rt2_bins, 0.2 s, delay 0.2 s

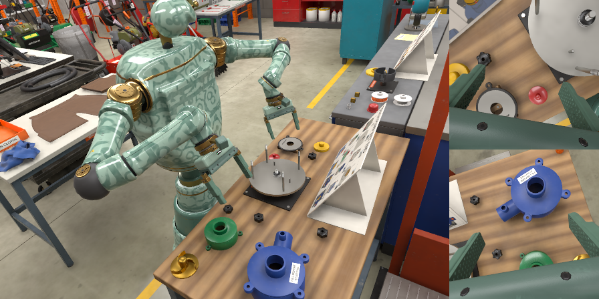R 458 -270 1142, 54 -4 -84, -7 -100 0, 110. L 374 205 1020, 32 -9 -94, -69 -70 -17, 97. Base. Camera 864 -778 1717, -53 63 -57, 82 56 -13

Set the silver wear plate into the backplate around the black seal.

0 128 128 128 128 128 128 0 119 158 111 117 143 102 1 128 128 128
